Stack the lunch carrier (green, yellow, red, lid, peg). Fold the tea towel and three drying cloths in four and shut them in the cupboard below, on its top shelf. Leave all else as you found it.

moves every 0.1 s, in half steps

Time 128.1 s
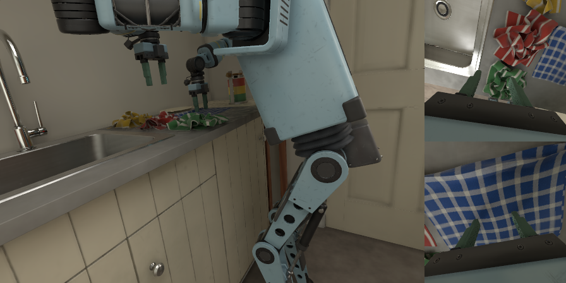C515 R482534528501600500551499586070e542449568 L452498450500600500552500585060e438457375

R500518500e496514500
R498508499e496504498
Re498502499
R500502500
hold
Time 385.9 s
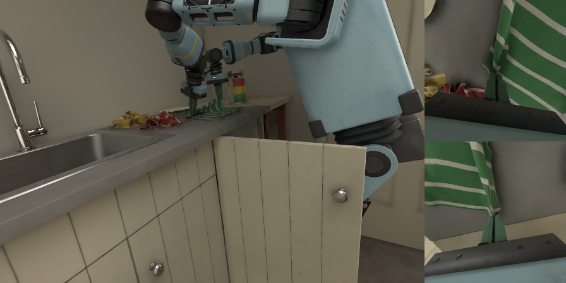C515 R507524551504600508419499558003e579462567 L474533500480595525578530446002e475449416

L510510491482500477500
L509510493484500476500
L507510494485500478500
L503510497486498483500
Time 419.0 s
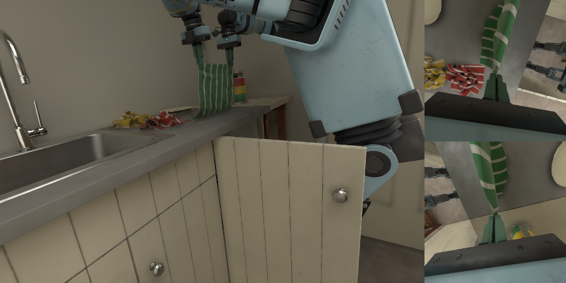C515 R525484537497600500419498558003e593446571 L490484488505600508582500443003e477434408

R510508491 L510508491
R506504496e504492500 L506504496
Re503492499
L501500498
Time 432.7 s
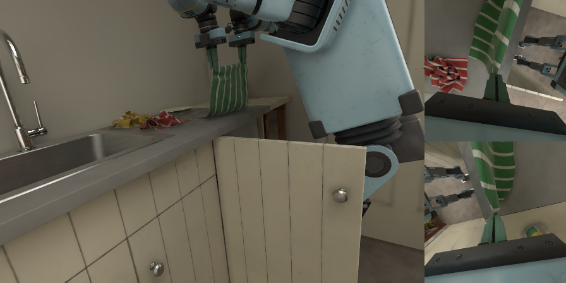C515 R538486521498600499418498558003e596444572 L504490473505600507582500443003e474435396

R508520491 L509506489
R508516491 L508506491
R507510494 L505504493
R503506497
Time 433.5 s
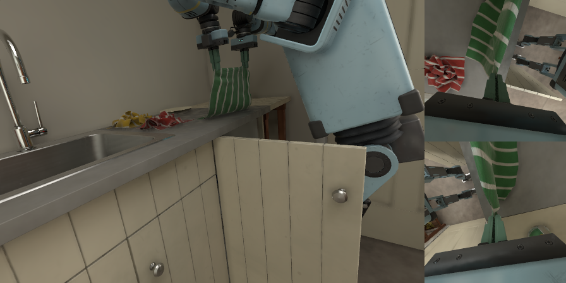C515 R540490519498600499419498558003e596445572 L506491471505600507582500443003e474435395

hold
hold
R500502500 L501502498
R503506497500502500500 L502504496500502500500
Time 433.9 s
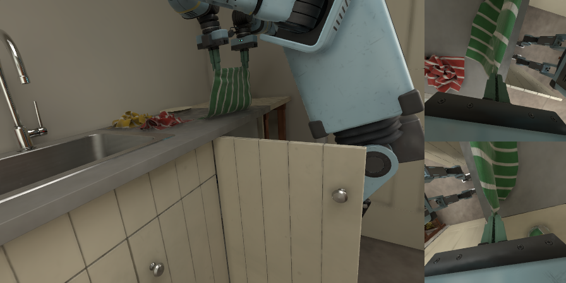C515 R540490519498600499419498558003e596445572 L506492471505600507582499443003e474435395

R506512492 L502510494
R509516489500504500500 L503514493500504500500
R510522487 L503516493
R511524485500504500500 L504518491500504500500
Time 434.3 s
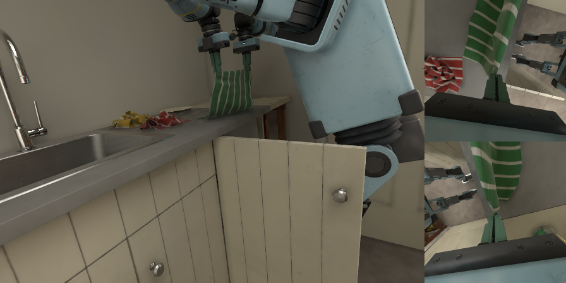C515 R542494517497600499420498560003e596447573 L506495469506600507581500441003e474437394

R512524483500504500500 L505520489500506500500e499504493
R512524483500504500500 L505518489
R513526484500506500500 L504518491500504500500
R513528486 L502522490500504500500
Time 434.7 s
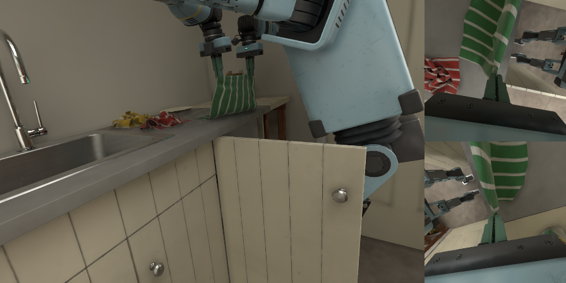C515 R544499513497600500422498563003e595449573 L507498467506600507579499438003e473438392

R510524487500504500500 L502520490500504500500
R510524487498506499500 L501518492500506500500
R507524490 L499520497
R504526495500504500500 L497522503499504502500
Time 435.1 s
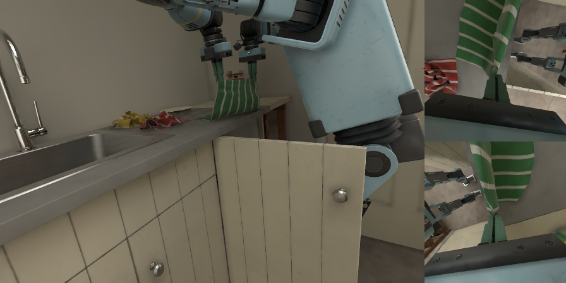C515 R546505511497600499424499565003e594451573 L508503466506600507577500436003e472441391

R501526498500506500500 L494524504499506502500
R500526500 L491522505
R499526502500504500500 L489522506500504500500
R497524503500504500500e496506498 L490520509500504500500
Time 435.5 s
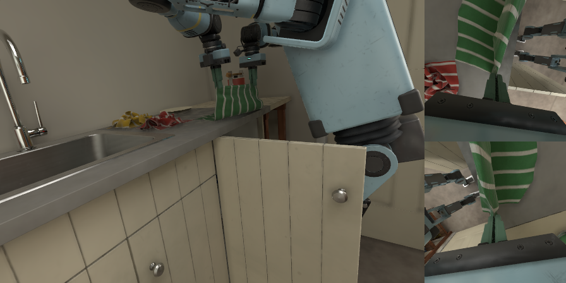C515 R546511511497600499427499568003e594455573 L506508467506600506574500433003e472444393

R492520508 L486518512500504500500e499506508
R488516512500502500500 L483516514
R485516515 L480514517
R484516517502502501500 L480514517
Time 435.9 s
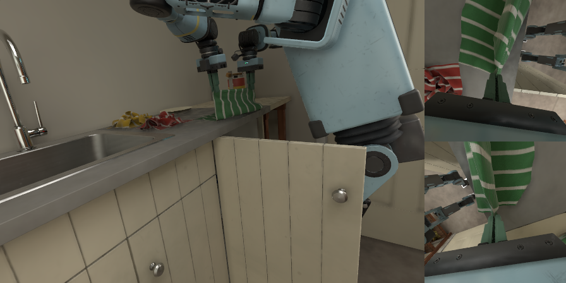C515 R543515513497600499428499569003e594456573 L502512470506600506573500432003e471446395

R484514517 L480514517500502500500
R482514516500502500500 L480514517
R483514514 L480514517
R485514515 L482516516
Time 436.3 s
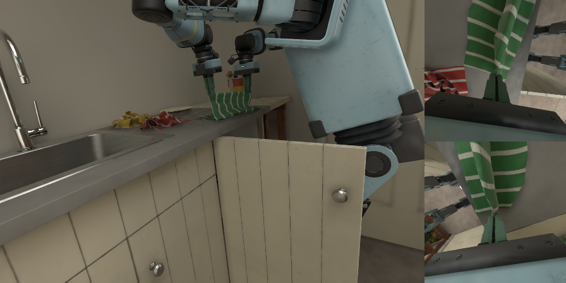C515 R539518517497600499428499570003e593458573 L498515474506600506572500431003e471448397

R485514515 L482516516
R485516515 L483516514
R487516514 L483518514
R487516514 L483518514
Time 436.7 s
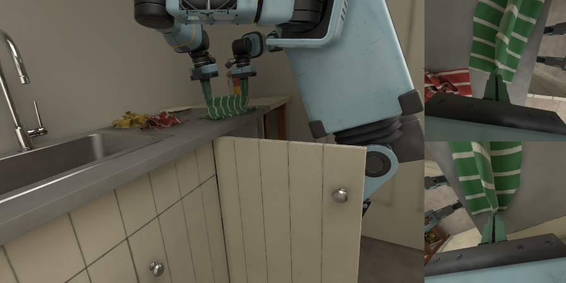C515 R536521520497600499428499570003e593460573 L494519477506600506572500431003e471451400

R487516514 L486518513e502504512
R487516514 L486518513
R488514512 L486516513
R489514511 L486516512
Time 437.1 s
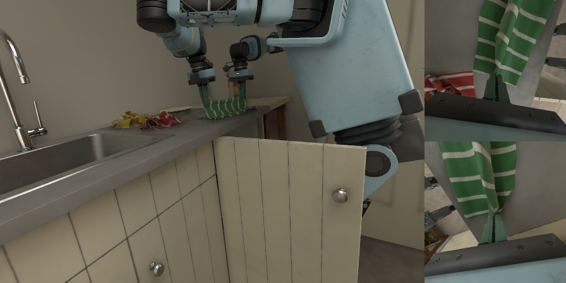C515 R533524523497600499428499570003e593462573 L491523480506600506572500431003e471452403

R492508508 L491510507
R498504504 L495504502
R499502502 L497502501
hold
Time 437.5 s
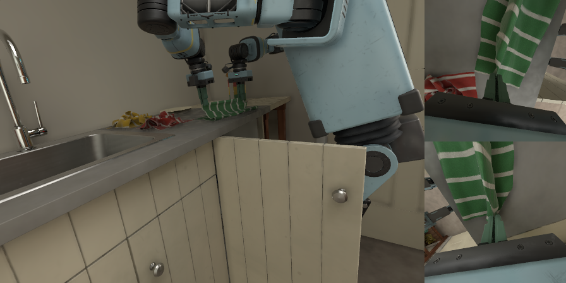C515 R532525523497600499428499570003e593463573 L490524481506600506572500431003e471453403

L500500500
hold
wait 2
L497500501
R498500504500502500500 L495500502500502500500
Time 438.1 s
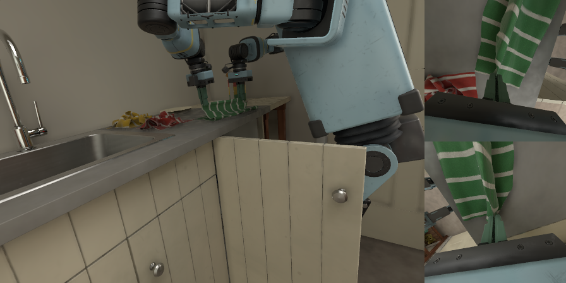C515 R532525523497600499428499570003e593463573 L490524481506600506572500431003e471453403

R495502507 L493502506
R492502508500502500500 L490504509500502500500
R491502507 L485506511
R488502508500504500500 L482504512500502500500
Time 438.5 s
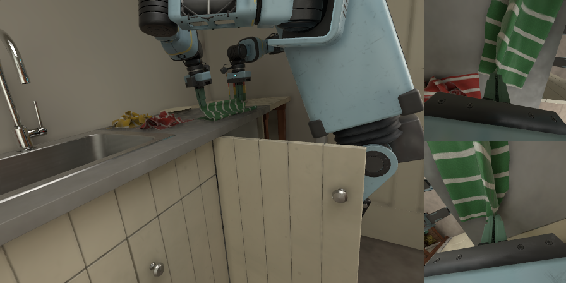C515 R530526525497600499429499571003e592463573 L487525484507600506571500430003e471454405

R488502508 L481504514499504502500
R490500509 L483504514
R489500511503502499500 L483504514500502500500
R489502511503504499500 L484504513500502500500
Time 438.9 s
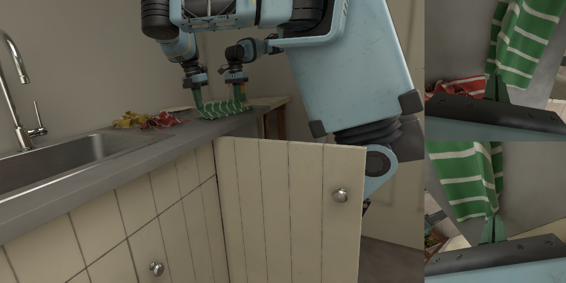C515 R528526527497600500431498572003e591463573 L483526487507600506570500428003e471456407

R491504507500504500500 L485506511500502500500
R491504505 L487508510500502500500
R494506504 L491510507
R499510502 L495514502499502502500
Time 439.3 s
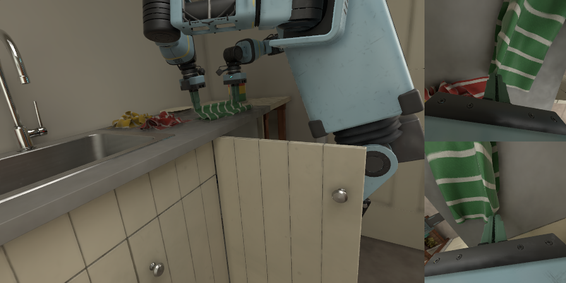C515 R526527528497600499432499573003e590464572 L481528489507600506569499427003e472457409

R503514499 L498518499e499500502
R503514497e498500499 L501518498
R503514497 L502516496
R503510497 L501514498
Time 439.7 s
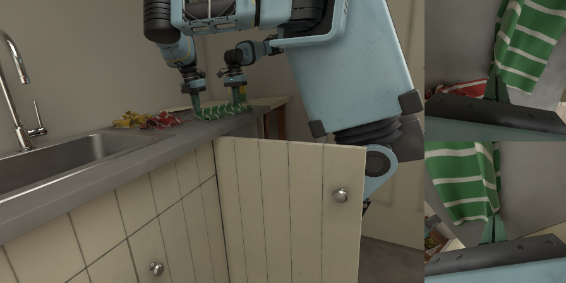C515 R527530527497600499432498573003e590464572 L481531488506600506568500427003e472458410

R506516496 L502522496
R503514497 L501518498
R503514499 L501516498
R503512497 L502514496
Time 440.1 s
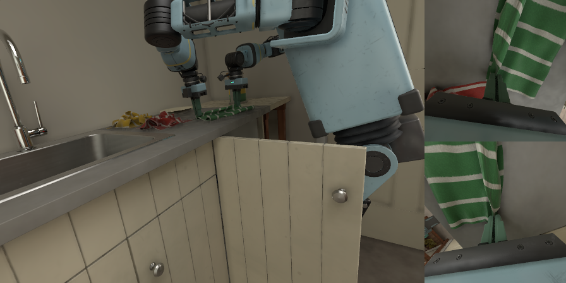C515 R527533527497600499432499573003e590466572 L482535488507600506568500427003e472460410

R503508499 L501510498
hold
hold
L499506497
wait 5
L498504499
hold
hold
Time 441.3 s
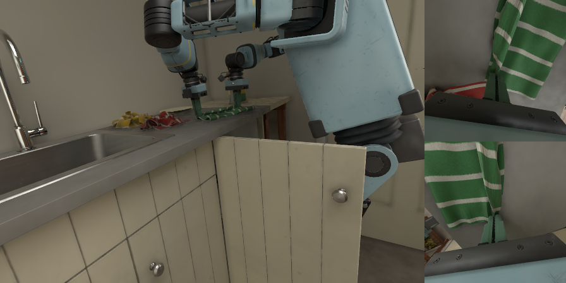C515 R528534526497600499432498573003e590467572 L482536488507600506568500427003e472461410

L501504498500500500510
L500502500
L497502501500500500514
hold
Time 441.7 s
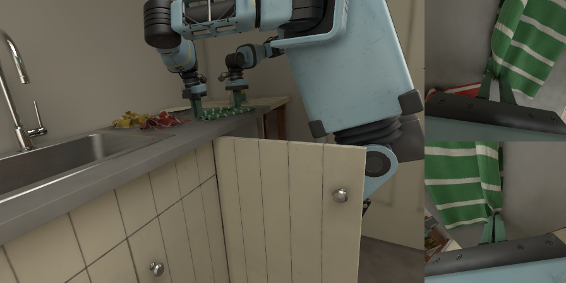C515 R528534527497600499432499573003e590467572 L482536488507600506568500427019e472461410

L499500502500500500507
L498502504
L498504504
L499506502
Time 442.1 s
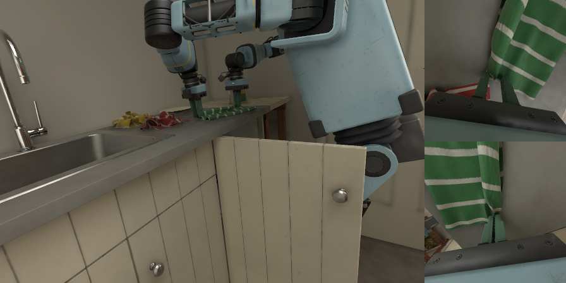C515 R528534527497600499432498573003e590467572 L481536488507600506568500427026e472461410

hold
L500502500
hold
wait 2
R500500500500502500510 L500496500
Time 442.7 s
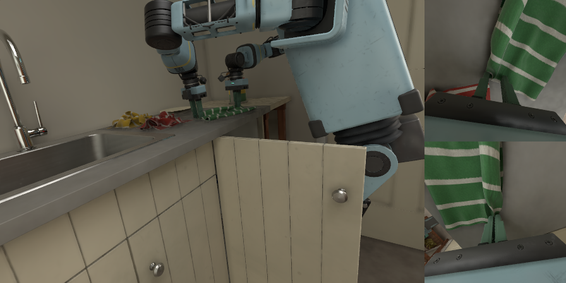C515 R528534527497600499432498573003e590467572 L481537488507600506568500427026e472461410

R499500502500502500509 L500492500
R497500501500500500512 L500488500
R497500503 L501486498
R497498503500500500518 L501484498
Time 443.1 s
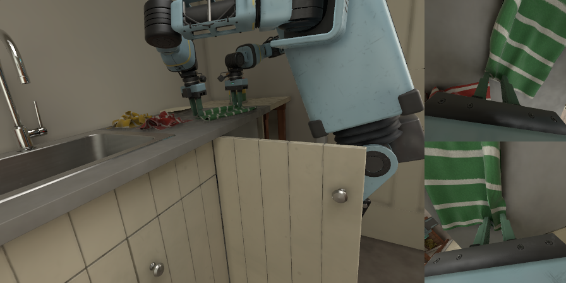C515 R527534527497600499432498574023e590467572 L481534488506600506568500427026e472460410

R498494504 L501482498
R498490504500500500505 L501478498500500500508
R501480503 L501472494
R504470502500500500505 L500466489498500499515
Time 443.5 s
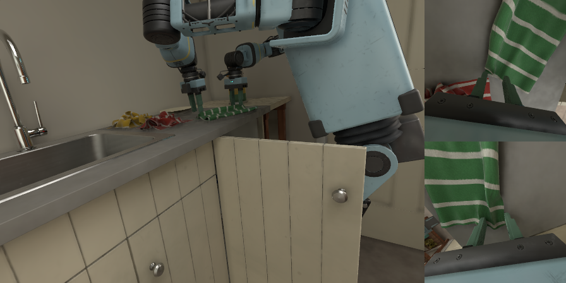C515 R527531528497600499433499574040e590466572 L481529488506600506568500427034e471458409

R504462502 L501462487
R504458502500500500505 L502460486500500500508
R504460502 L499462487
R504466502 L498468488e499476487
